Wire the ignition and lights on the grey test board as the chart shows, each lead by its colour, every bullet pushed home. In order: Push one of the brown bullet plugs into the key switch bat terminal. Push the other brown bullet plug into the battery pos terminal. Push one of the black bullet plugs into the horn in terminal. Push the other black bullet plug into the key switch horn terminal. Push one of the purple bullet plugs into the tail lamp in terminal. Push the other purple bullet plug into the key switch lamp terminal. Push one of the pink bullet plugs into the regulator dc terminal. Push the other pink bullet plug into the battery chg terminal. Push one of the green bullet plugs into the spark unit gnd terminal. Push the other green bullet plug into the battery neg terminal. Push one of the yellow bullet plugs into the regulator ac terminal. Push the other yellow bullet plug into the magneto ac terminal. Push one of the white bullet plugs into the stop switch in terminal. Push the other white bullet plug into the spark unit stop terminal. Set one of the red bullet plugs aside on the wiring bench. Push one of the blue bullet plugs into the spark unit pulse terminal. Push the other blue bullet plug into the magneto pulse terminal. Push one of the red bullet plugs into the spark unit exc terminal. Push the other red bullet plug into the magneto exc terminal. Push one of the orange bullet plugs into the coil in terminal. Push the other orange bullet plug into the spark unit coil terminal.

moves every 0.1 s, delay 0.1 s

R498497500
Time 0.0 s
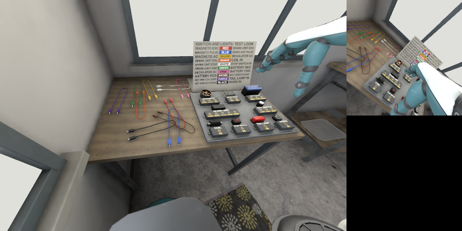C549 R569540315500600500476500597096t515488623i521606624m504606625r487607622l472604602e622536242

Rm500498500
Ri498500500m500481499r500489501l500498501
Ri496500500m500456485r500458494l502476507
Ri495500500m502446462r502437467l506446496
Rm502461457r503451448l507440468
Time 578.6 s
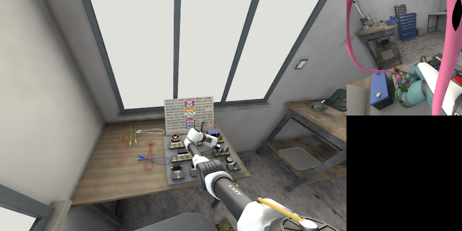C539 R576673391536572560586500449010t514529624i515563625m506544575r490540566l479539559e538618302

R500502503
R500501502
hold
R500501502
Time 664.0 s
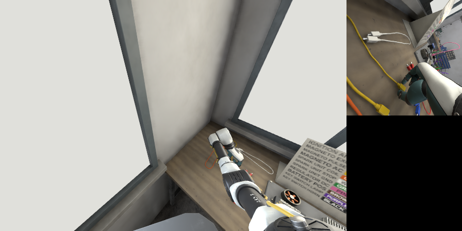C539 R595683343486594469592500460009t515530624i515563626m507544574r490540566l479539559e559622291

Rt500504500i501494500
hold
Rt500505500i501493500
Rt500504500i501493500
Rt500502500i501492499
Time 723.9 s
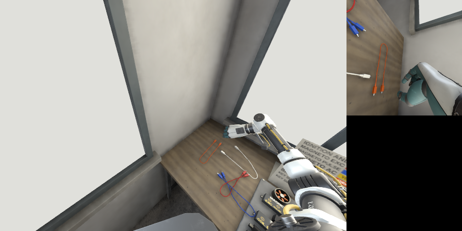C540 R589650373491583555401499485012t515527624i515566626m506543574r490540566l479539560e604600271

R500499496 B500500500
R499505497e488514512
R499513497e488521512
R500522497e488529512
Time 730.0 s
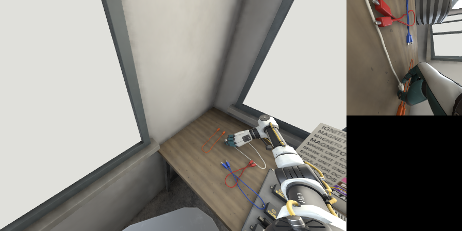C542 R590657360458572556420500440010t515530625i515566626m506543574r490540566l479539560e598601276

Rt500505500i500495500
Rt500504500i501494500
Rt500505500i501494500
Rt501504498i501494498
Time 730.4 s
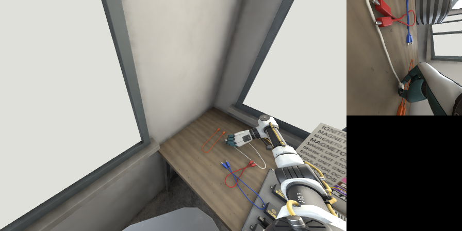C542 R590657360458572556420500440002t515535625i515560626m506543574r490540566l479539560e598601277

Rt501510496i502490496m500500497r500500498l500500498
Rt501514494i502487494r500500497l501500497
Rt501509497i501492497m500500497
Rt501505498i501494498m500500497r500500497l501501497
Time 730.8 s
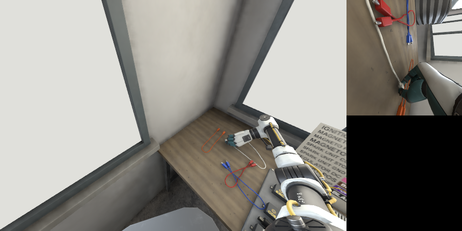C542 R590657360458572556420500440000t515536624i516558625m506544572r490540564l479539558e598601277

Rm500500497r500500497
Rm500500497r500500497l500500498
Rm500500497r500501498l500500498
hold
Rt501507498m500501498r499501498l500501499
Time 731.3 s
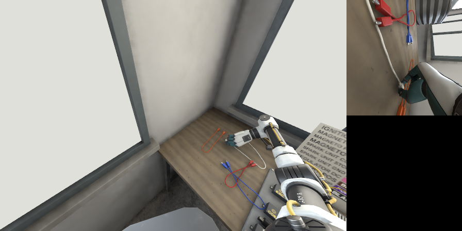C542 R590657360458572556420500440001t515535624i516558625m506544567r491541559l479540554e598601277

R499496496t501508498i501493498m500501498l500501499
R499494496r500501498l500501499
R499491496m500500498
R500487497
R501480498
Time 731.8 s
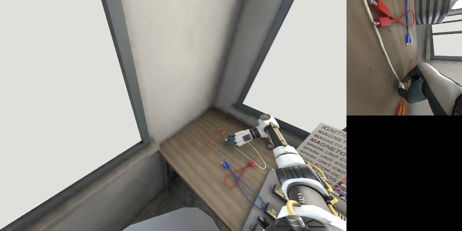C542 R590656360458572556420500440001t515536624i516559626m507545565r490542557l478541552e599600276

R502475499
R503470499
R503470500
R503471500
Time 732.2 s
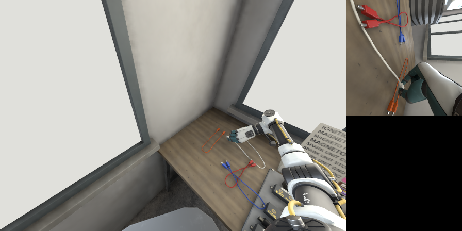C542 R591648361458572556420501440001t515536624i516559626m507545564r490542557l478541552e602597275

R503476499
R502482498
R501488498
hold
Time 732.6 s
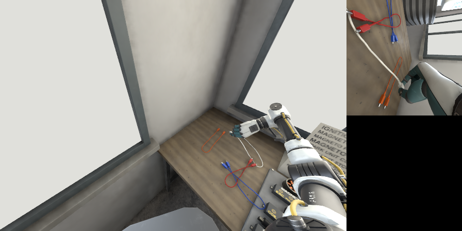C542 R592638362458572556420501440001t515536624i516559626m507545564r490542557l478541552e604593275

hold
hold
R499498495
hold
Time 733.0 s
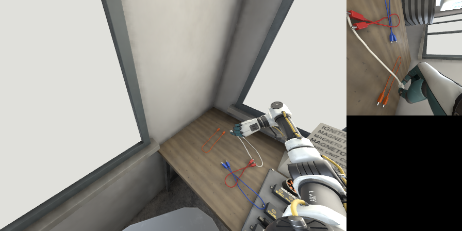C542 R593637362458572556420500440001t515536624i516559626m507545564r490542557l478541552e604592276

hold
R499495496e489501512
R499488496e488495513
R499479496e487486513
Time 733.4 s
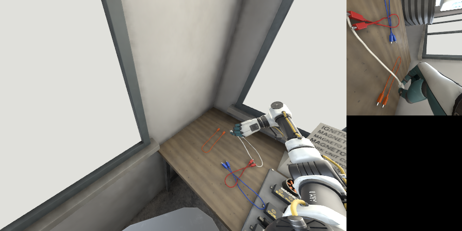C542 R592637362458572556420500440001t515536624i516559626m507545564r490542557l478541552e604593276

R499473496e487480512
R499468495e488477512
R499470495e488478512
R499474495e487480513
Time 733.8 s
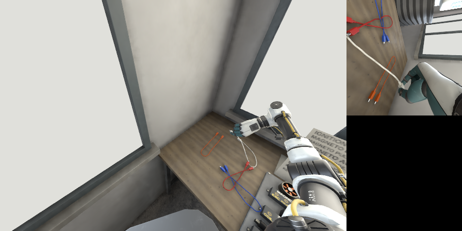C541 R592636365458572556420500440001t515536624i516559626m507545564r490542557l478541552e603594278

R499478496e486482513
R499479496e486482513
R499479495e487481513
R499480495e486481514
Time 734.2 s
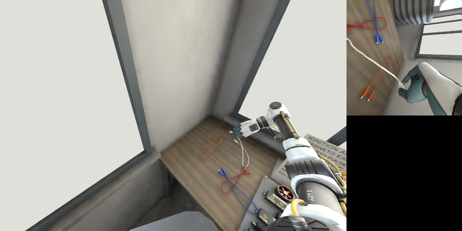C540 R592636366458572556420500440001t515536624i516559626m507545564r490542557l478541552e602594280

R499484495e485483515
hold
hold
hold
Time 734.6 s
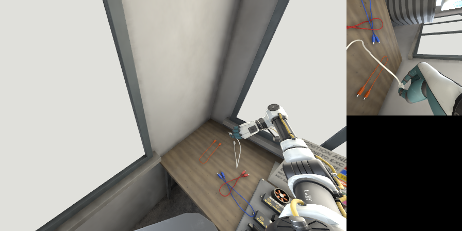C540 R592639367458572556420501440001t515536624i516559626m507545564r490542557l478541552e601594281

Rt502506498i501492497r499501499l500500499
hold
hold
hold
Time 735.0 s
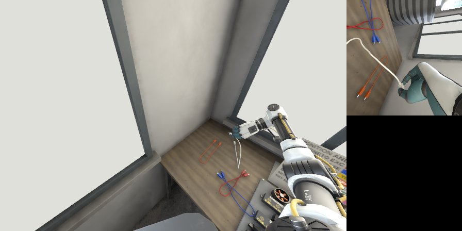C540 R591639367458572556420500440001t516535624i516558625m507545564r490543556l478541551e601594281

hold
Rt500508498
hold
R500495496500502500500
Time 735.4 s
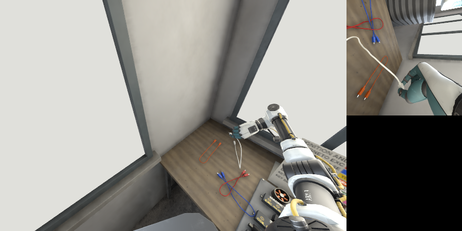C540 R591639367458572556420500440001t516535624i516558625m507545564r490543556l478541551e601594281

R501489496499503499500
R504480497498506498500
R507469498497510497500
R510456500495515496500
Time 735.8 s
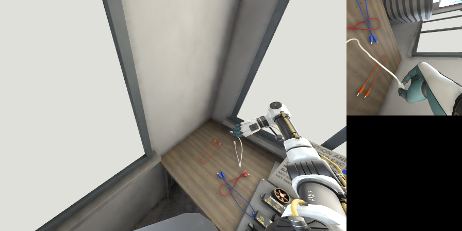C540 R593634367462574556417500444001t516535624i516558625m507545564r490543556l478541551e603593279

R513443501493519496500
R515435502491522496500
R517432503490524496500
R517435504490524497500
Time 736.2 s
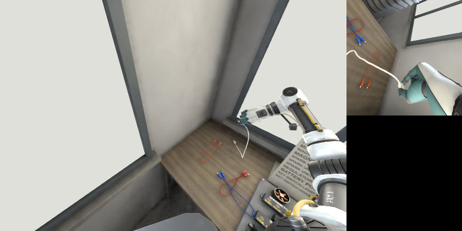C540 R599613370481582555406500467001t516535624i516558625m507545564r490543556l478541551e610582275

R517437505490524498500
R514443504491522499500t500508498i501492498
R512452503492520499500t500510497i501490497
R509463501493516500500t501512496i502489496m500500499
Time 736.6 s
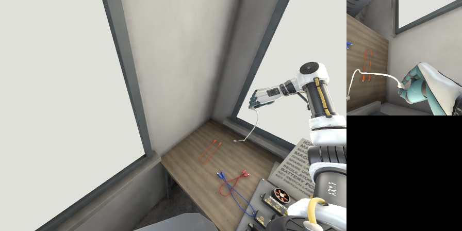C540 R606589373498589546400500497001t515536624i516558625m507545564r490543556l478541551e608576281

R506475499495511500500t501513496i502487495
R502485498498506500500t501511497i502489496
R500494496t501507498i501493498
R499499495
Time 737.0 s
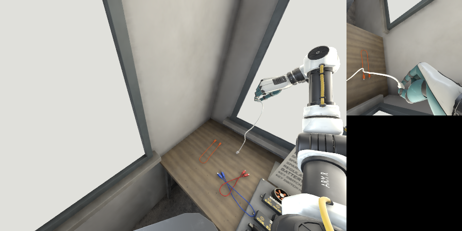C540 R609580374504591540400500510001t515536624i516558625m507545563r490543556l478541551e603573290

hold
hold
hold
hold
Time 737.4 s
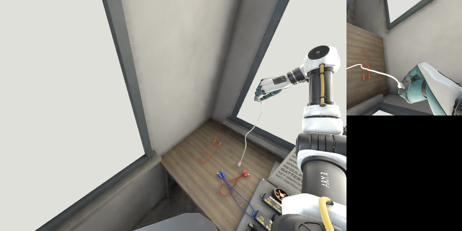C540 R609580374504591540401500510001t515536624i516558625m507545563r490543556l478541551e602573290

hold
R498500494
hold
hold
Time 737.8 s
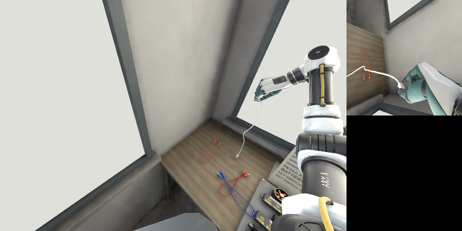C540 R609580374504591540400500510001t515536624i516558625m507545563r490543556l478541551e603573290

hold
hold
hold
hold
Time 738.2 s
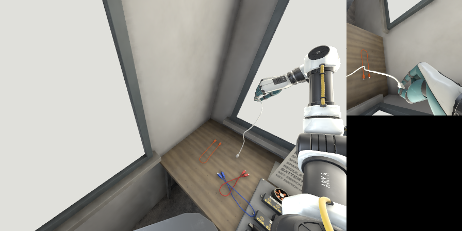C540 R609580374504591541400500510001t515536624i516558625m507545563r490543556l478541551e603573289

hold
hold
R497498495502498500500
R496495495504496500500
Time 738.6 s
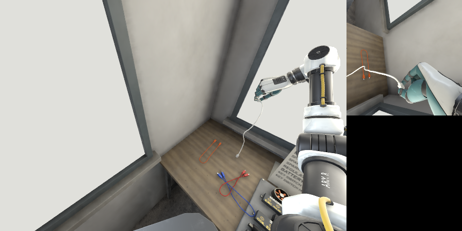C540 R609580374504591541400500510001t515536624i516558625m507545563r490543556l478541551e603573289

R495491495507493500500
R495488495509490500500
R494487494511489500500
R494488495511489500500
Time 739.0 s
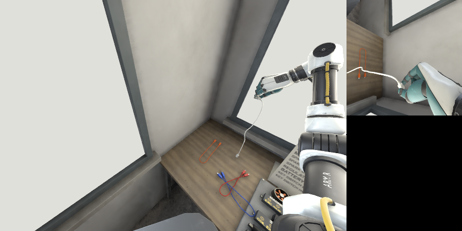C540 R607576374499587549400500498001t515536624i516558625m507545563r490543556l478541551e603572289

R496490495509491501500
R496492495506493501500
R497496495503496501500
R497499495502499500500
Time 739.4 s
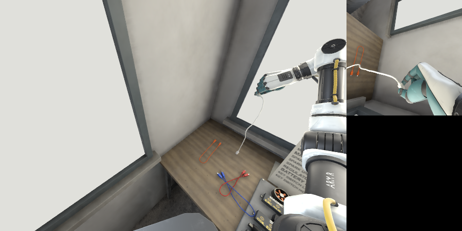C540 R606572374492582557401500487001t515536624i516558625m507545563r490543556l478541551e604570289

hold
hold
hold
hold
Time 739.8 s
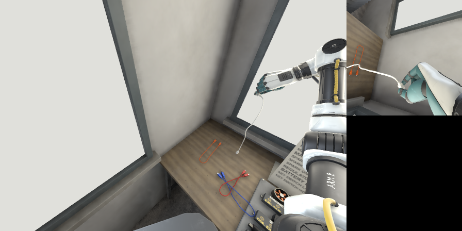C540 R606572374492581558401500486001t515536624i516558625m507545563r490543556l478541551e604570288

hold
B499500501
B494499504
B487497509
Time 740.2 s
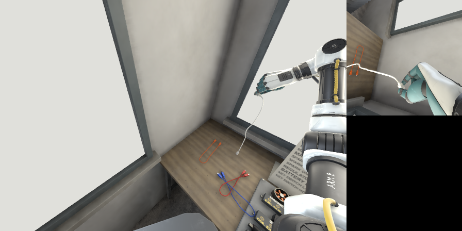C540 R606572374492581558401500486001t515536624i516558625m507545563r490543556l478541551e604570288

B479494514
B472493519
B466491523
B460490527
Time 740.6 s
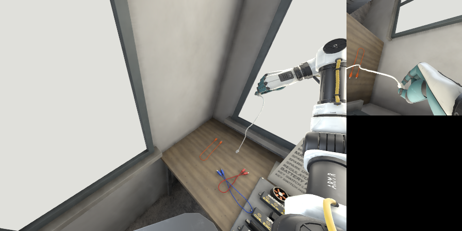C540 R606572374492581558401500486001t515536624i516558625m507545563r490543556l478541551e605570288

B455488530
B451487533
R499500494 B447485536
B444484538
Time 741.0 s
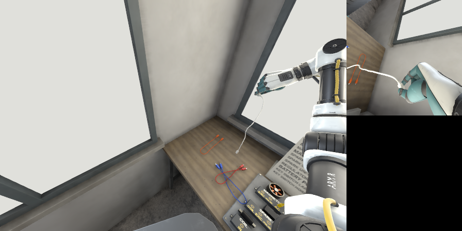C540 R606572374492581558401500486001t515536624i516558625m507545563r490543556l478541551e605570289

B441484540
B440484541
B439483542
B438482543
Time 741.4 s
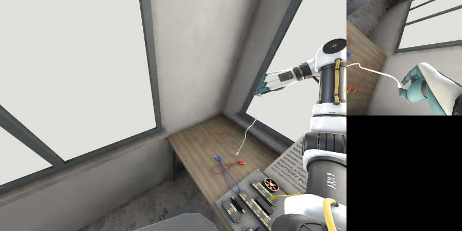C540 R606572374492581558401500486001t515536624i516558625m507545563r490543556l478541551e604570289

B439483542
B440484540
B442484539
B445484537
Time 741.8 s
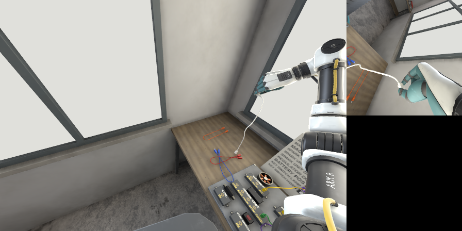C540 R604573375492581558401500486001t515536624i516558625m507545563r490543556l478541551e599571292

R489499498 B450486535
B455488531
B460490527
B465491524
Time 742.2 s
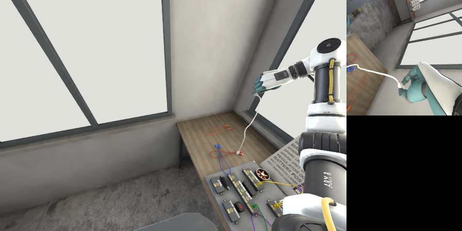C540 R602572376492581558401500486001t515536624i516558625m507545563r490543556l478541551e599572292

B471492520
R498500496 B478494515
B485496510
Rt499507498m500500501 B492498506
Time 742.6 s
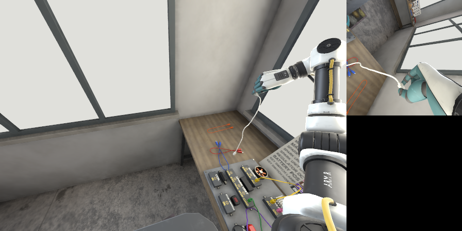C540 R602572376492581558401500486001t515536624i516558625m507545563r490543556l478541551e599571291

hold
hold
hold
hold
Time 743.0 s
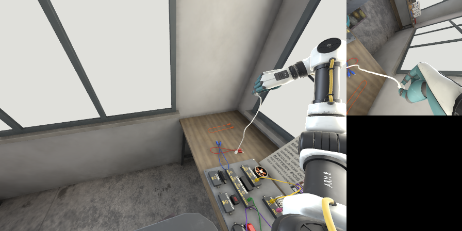C540 R602572376492581558401500486001t514536624i516558625m507545564r490543556l478541551e600571290

Rt501507498
hold
hold
hold
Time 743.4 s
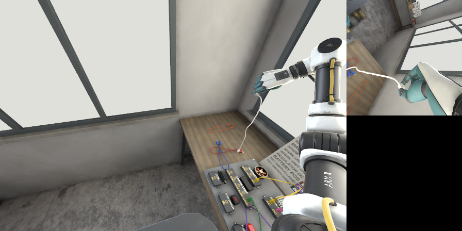C540 R602572375492581558401500486001t514536624i516558625m507545564r490543556l478541551e600571290

hold
R498500495
hold
hold
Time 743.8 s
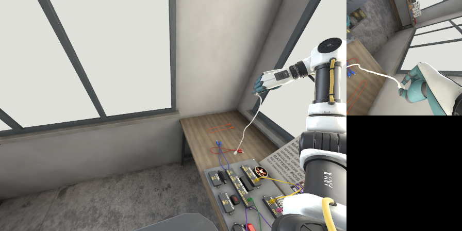C540 R602572375492581558401500486001t514536624i516558625m507545564r490543556l478541551e600571290

hold
Rt502507498
hold
hold
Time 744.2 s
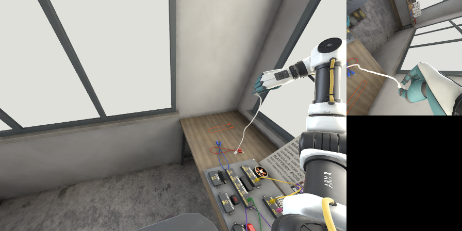C540 R602572375492581558401500486001t515536624i516558625m507545564r490543556l478541551e600571290

hold
hold
hold
hold
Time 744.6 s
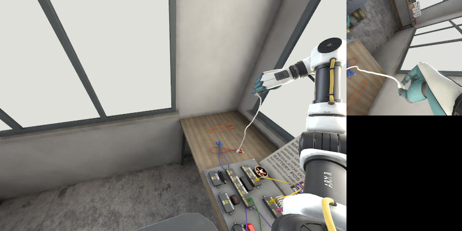C540 R602572375492581558401500486001t515536624i516558625m507545564r490543556l478541551e600571290

hold
hold
hold
hold
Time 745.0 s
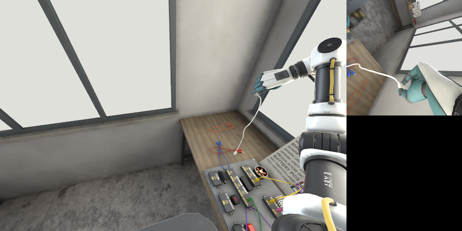C540 R602572375492581558401500486001t515536624i516558625m507545564r490543556l478541551e600571290

hold
hold
hold
hold
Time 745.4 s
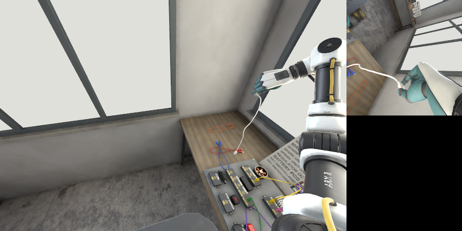C540 R602572375492581558401500486001t515536624i516558625m507545564r490543556l478541551e600571290

hold
hold
hold
hold
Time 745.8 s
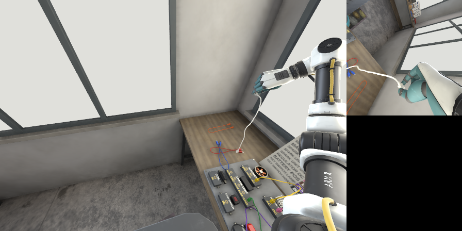C540 R602572375492581558401500486001t515536624i516558625m507545564r490543556l478541551e600571290

hold
hold
hold
hold
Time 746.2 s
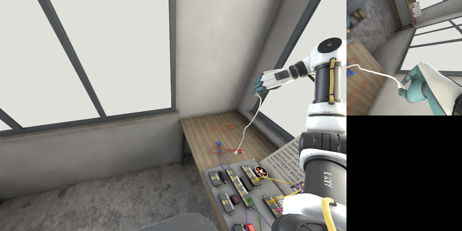C540 R602572375492581558401500486001t515536624i516558625m507545564r490543556l478541551e600571290

hold
hold
hold
hold
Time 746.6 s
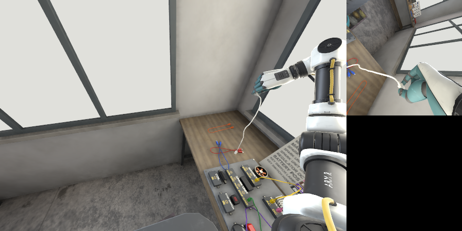C540 R602572375492581558401500486001t515536624i516558625m507545564r490543556l478541551e600571290

hold
hold
hold
hold
R499502496
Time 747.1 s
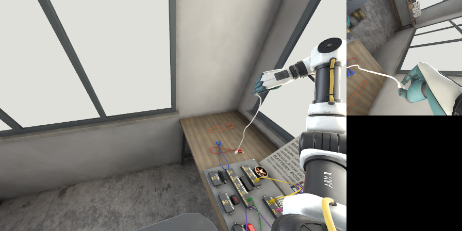C540 R602572375492581558401500486001t515536624i516558625m507545564r490543556l478541551e600571290

R500503497
R502505499
R503507501
R504511503
